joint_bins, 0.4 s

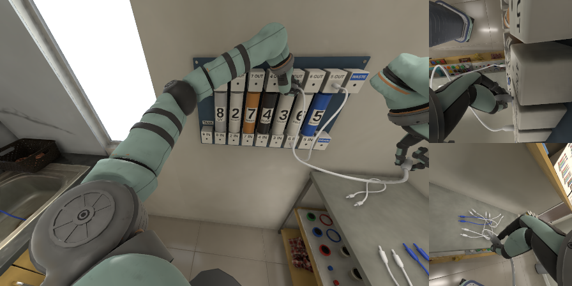R joints 126 24 -123 55 -109 131 -93, 542 -133 1259, 4 -1 -100, -13 -99 0, 2, tips 13 30 104, 13 50 106, 6 38 53. L joints 94 52 -56 66 116 -84 -132, 670 174 1354, 91 -35 -22, 29 17 94, 0, tips 8 -33 104, 20 -47 107, 3 -43 104. Torso joints 363. Base. Head 40 36. Camera 78 55 1509, 60 52 -61, 64 -77 -2

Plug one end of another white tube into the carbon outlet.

118 120 135 130 129 121 147 0 128 128 128 128 128 128 128 128 128 129 127 127 130 127 128 131 0 125 134 131 130 121 131 128 127 129 128 128 128 128 128 128
